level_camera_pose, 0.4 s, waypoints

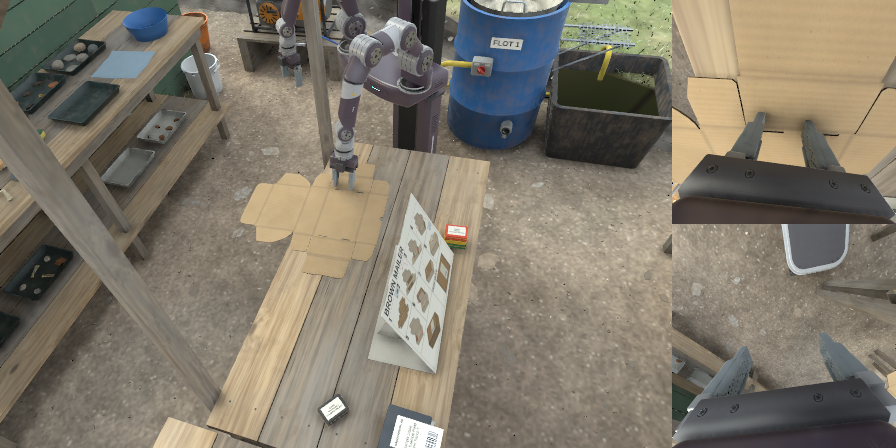R -278 1123 1774, -3 100 -2, 61 0 -79, 94. L -74 1270 1272, -8 98 -20, 93 0 -38, 52. Base. Camera 1288, -6 76 65, 100 8 0
R430781694497600498561500421094 L481818568492598480593500462052 B500500500

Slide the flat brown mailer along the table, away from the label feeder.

R431781693 L486819577493598481593500462052
